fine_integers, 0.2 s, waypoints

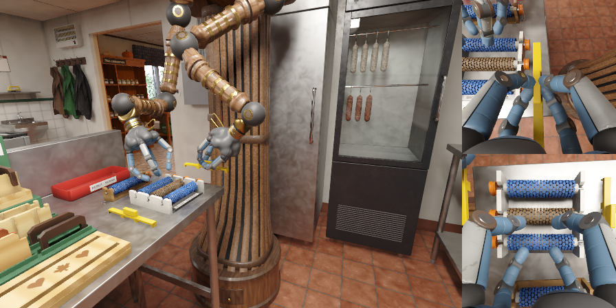R 583 -57 96, 5 48 -88, 65 -68 -34, 66, tips 0 -43 179, 42 -1 179, -1 42 179, -43 1 179. L 460 83 111, -7 -73 -68, -75 -41 52, 9, tips 0 12 176, 15 -6 176, 5 -16 173, -10 3 175. Base. Camera 1252 544 390, -88 -39 -26, -40 92 -3
58309,-5731,9597,-25153,-9100,-2918,6551,0,-4301,17904,4200,-81,17881,-70,4211,17926,-4257,139,17921,45990,8336,11138,21214,-10001,3498,865,0,1250,17604,1523,-600,17558,544,-1575,17335,-1008,338,17498,0,0,0

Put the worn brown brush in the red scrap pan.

57948,-6006,9672,-27809,-10059,-1222,6558,0,-4277,17948,4181,17,17878,30,4215,17926,-4192,39,17920,45936,8356,11125,21187,-9994,3501,0,200,-2352,14503,-3276,1454,12759,-507,2427,13734,3392,-862,13198,45,-19,6
